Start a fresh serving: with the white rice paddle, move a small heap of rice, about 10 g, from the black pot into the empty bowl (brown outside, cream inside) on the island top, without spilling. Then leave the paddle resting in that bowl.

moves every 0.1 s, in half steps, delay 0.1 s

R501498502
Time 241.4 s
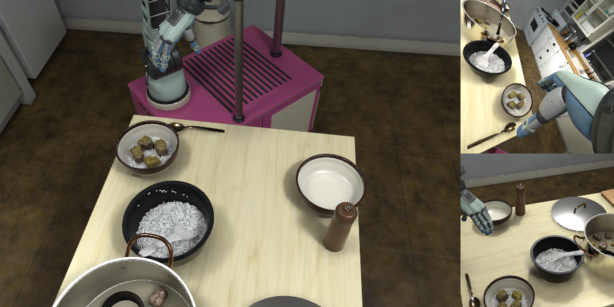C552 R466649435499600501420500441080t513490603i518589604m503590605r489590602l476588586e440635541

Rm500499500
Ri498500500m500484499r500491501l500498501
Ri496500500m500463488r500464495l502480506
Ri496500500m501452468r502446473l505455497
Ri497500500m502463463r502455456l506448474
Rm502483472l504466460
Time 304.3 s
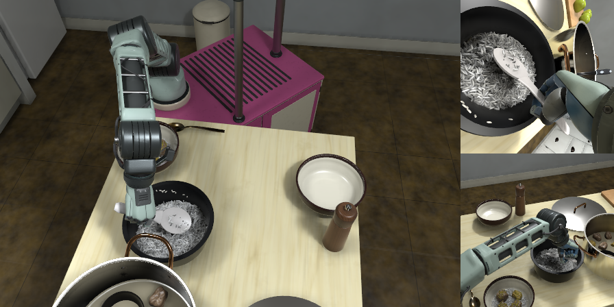C552 R440706362461591513531526409000t514535589i516543590m506538553r492536548l481535543e428666481

R479486483476490491500i504482486
R477486482474490496500t504518487l500500499
R476488480472490497500t504519487
R477488482472490497500t504520486i504482485
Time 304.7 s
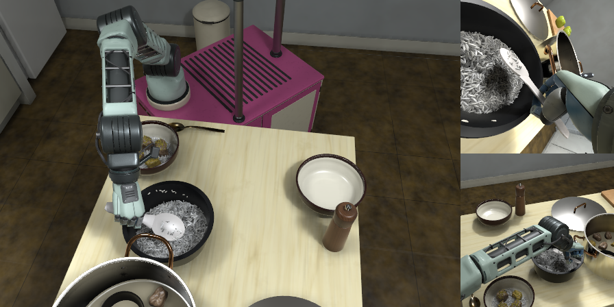C552 R436704358467594494539508408000t514535589i516542591m506538552r492536547l481535543e421661486

R478488485477490497500
R484490488481492497500t504520485i505481484
R490492493t504519486i505482485r499500499
Rt503514490i504486489m500501498r499501498l500501499
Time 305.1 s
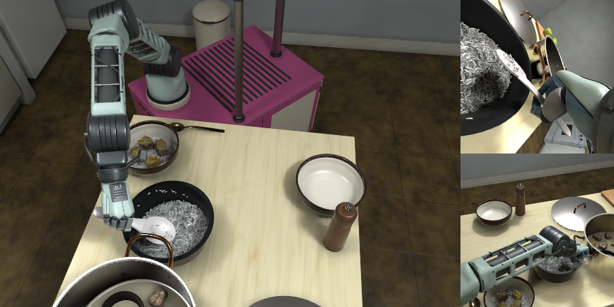C552 R431702353471592476546491411000t514536590i516542591m506538552r492536547l481535542e416659490

Rt502510493i503491492
Rt501504496i502495496r500501498l500501499
Rt501500499i501500499r500501499
R501496502t501506496i501494496m500499503r500499502l501499502
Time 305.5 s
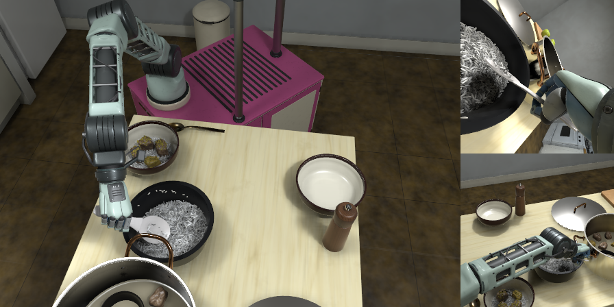C552 R431702353471592475546490412000t514535590i517542591m506539550r491537545l481536541e415659490

R500498500498498501500t502512493i500490493m500499504
Rt503517488i502484487m500499503
R499498503t505519486i505482485m500500501
Rt505520485i505482484
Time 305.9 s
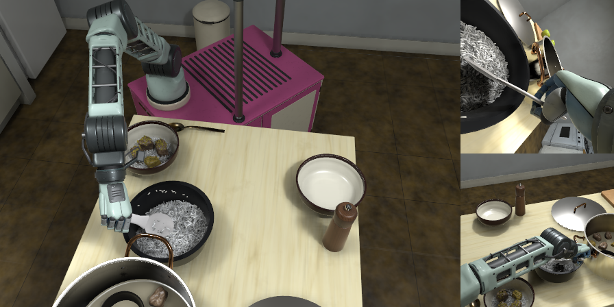C552 R431702352471592474547490412000t514535589i516543591m506538553r491536547l482535543e415659490

Rt505520486m500500499
Ri505482484r500500499
Rt504518487i504483486m500500498r500501499l500500499
Rt503513491i503487490m500500498r500501498l500501498
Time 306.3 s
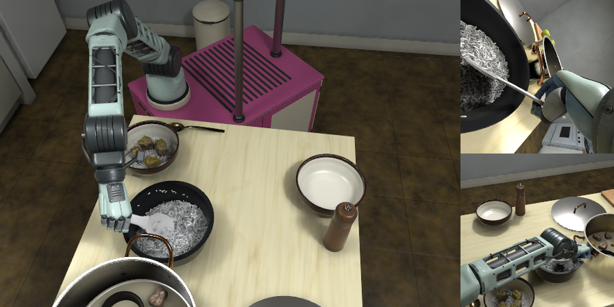C552 R431702352471592474547490412000t514536589i516542591m506538553r491536547l482535543e415659490

Rt502508495i502492494
Rt501503497i501496497m500501498r500501498
Rt501500499i501500499m500501500r500500499
Rt501499499m500500503r500499502l501499502
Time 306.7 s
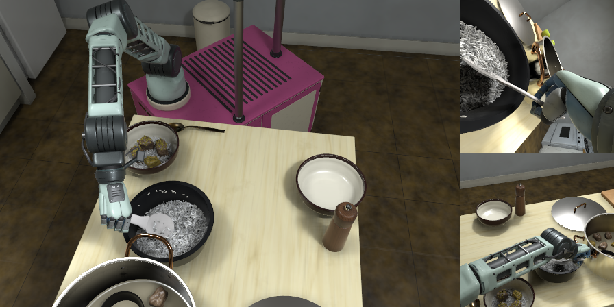C552 R431702352471592474547490412000t514535589i516542591m506538551r491537546l481536541e415659490

Rm500499505r500499503l501498503
Rr500499504l501498503
Rt500501500m500499503r500499503l500499503
Rl500500502
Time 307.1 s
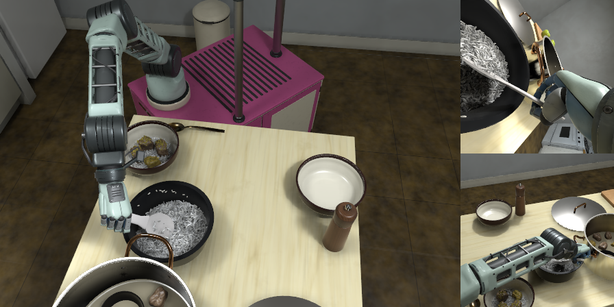C552 R431702352471592474547490412000t514534589i517543591m506537555r492536548l482534544e415659490

Rm500500502
Rr500500501
hold
Rt501502500i500498500
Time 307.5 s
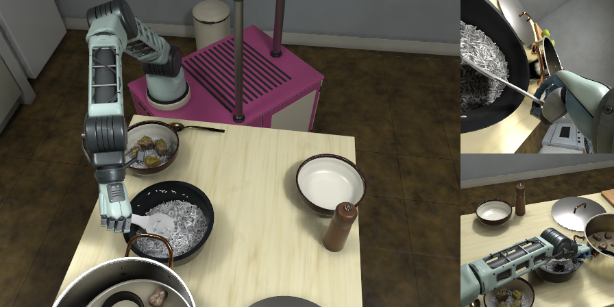C552 R431702352471592474547490412000t514534589i517543591m506537557r492535550l482534546e415659490

hold
hold
R501498502i500498499
hold
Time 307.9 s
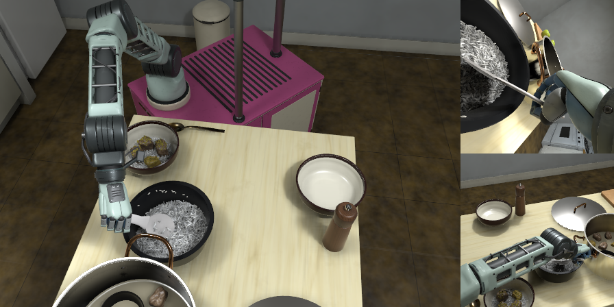C552 R431702352471592474547490412000t514534590i517543592m506537557r492535551l482534546e415659490

hold
hold
hold
hold
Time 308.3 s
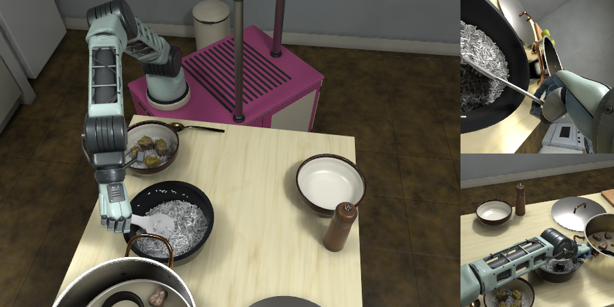C552 R430702352471592474547490412000t514534590i517543592m506537557r492535551l482534546e415659490

hold
hold
hold
hold
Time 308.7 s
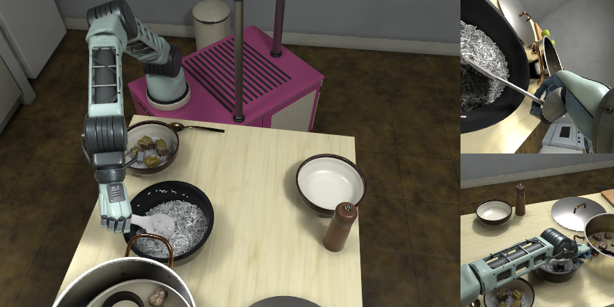C552 R430702352471592474547490412000t514534590i517543592m506537557r492535551l482534546e415659490

hold
hold
hold
hold
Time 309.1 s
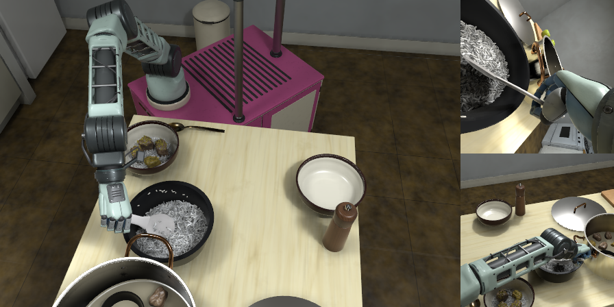C552 R430702352471592474547490412000t514534590i517543592m506537557r492535551l482534546e415659490

hold
hold
hold
hold
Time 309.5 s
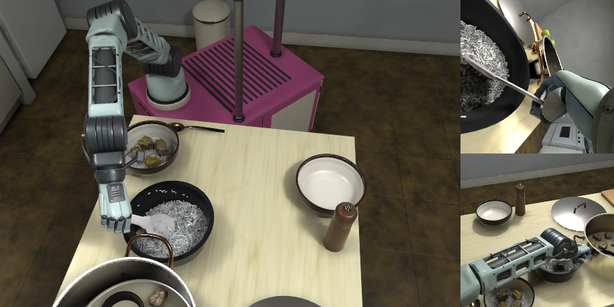C552 R430702352471592474547490412000t514534590i517543592m506537557r492535551l482534546e415659490

hold
hold
hold
hold
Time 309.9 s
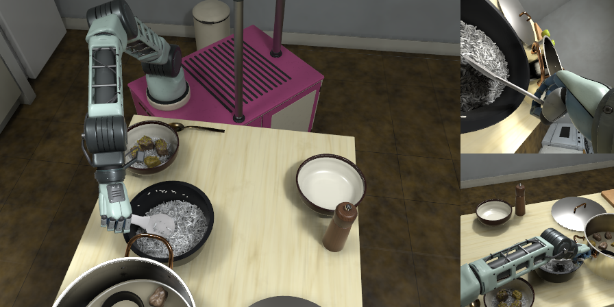C552 R430702352471592474547490412000t514534590i517543592m506537557r492535551l482534546e415659490

hold
hold
hold
hold
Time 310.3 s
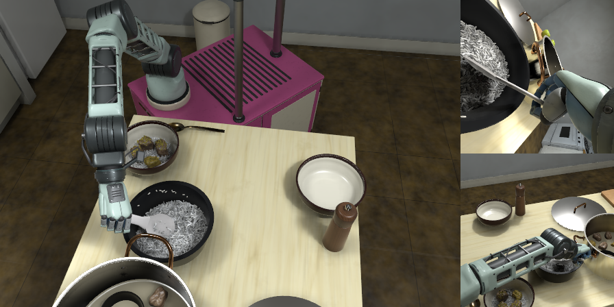C552 R430702352471592474547490412000t514534590i517543592m506537557r492535551l482534546e415659490

hold
hold
hold
hold
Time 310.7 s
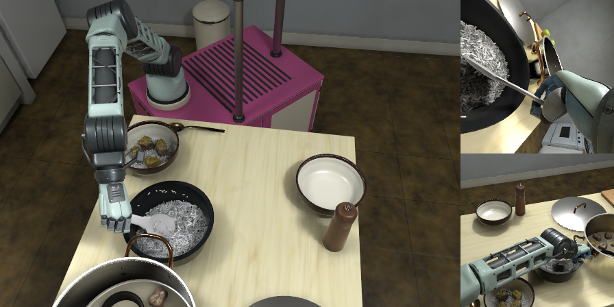C552 R430702352471592474547490412000t514534590i517543592m506537557r492535551l482534546e415659490

hold
hold
hold
hold
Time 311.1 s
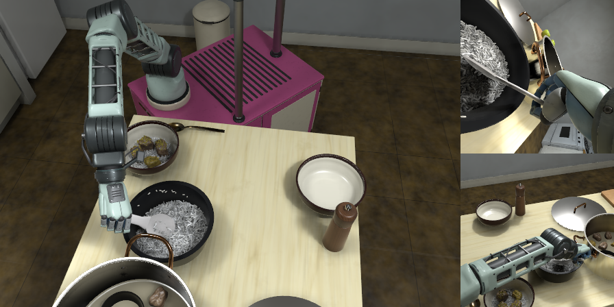C552 R430702352471592474547490412000t514534590i517543592m506537557r492535551l482534546e415659490

hold
hold
hold
hold
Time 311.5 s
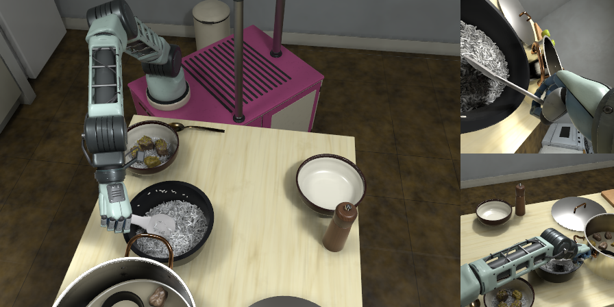C552 R430702352471592474547490412000t514534590i517543592m506537557r492535551l482534546e415659490

hold
hold
hold
hold
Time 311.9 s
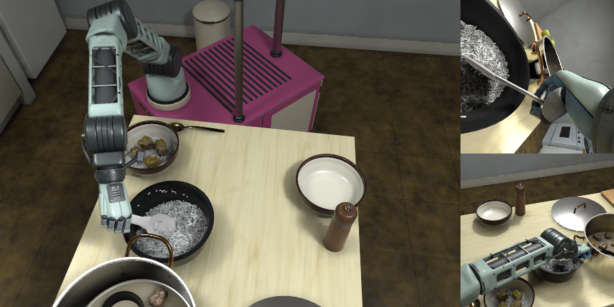C552 R430702352471592474547490412000t514534590i517543592m506537557r492535551l482534546e415659490

hold
hold
hold
hold
